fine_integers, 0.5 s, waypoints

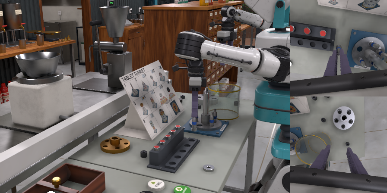R 358 -335 249, 0 0 -100, -26 -97 0, 54. L 367 133 112, 0 1 -100, 31 -95 -1, 9. Base. Camera -76 1468 614, 43 -85 -29, -89 -45 -2
35771,-33503,24917,31106,-4103,-29,5403,36687,13259,11181,-30910,-4918,46,919,0,0,0

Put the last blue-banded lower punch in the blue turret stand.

35763,-33501,24894,31122,-4103,-36,5403,37275,4084,10861,-30806,-5894,-29,16,-25,1,1
